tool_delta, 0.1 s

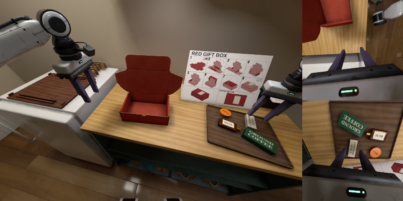R 515 383 301, 0 100 0, -88 0 48, 53. L -271 296 351, 0 100 0, -12 0 -99, 60. Base. Head 0 43. Camera 458, 0 69 73, 100 0 0

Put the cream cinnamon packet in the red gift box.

R499500509500500500500 L500500500500500500500 B500500500
